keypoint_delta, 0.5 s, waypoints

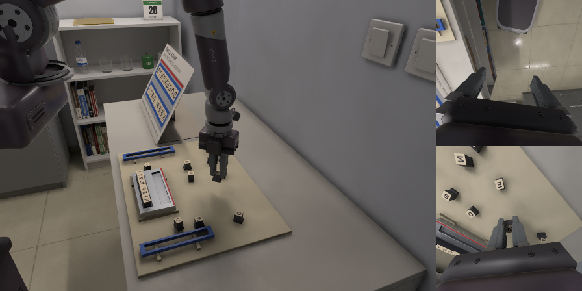R 8 481 674, 0 100 -1, 95 0 -31, 17. L -555 350 864, 0 100 0, -100 0 -9, 94. Base. Camera 1381, 1 51 86, 100 -2 0

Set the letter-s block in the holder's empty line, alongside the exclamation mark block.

R386495523502499488495499516 L500500501500500499500500499 B500500500
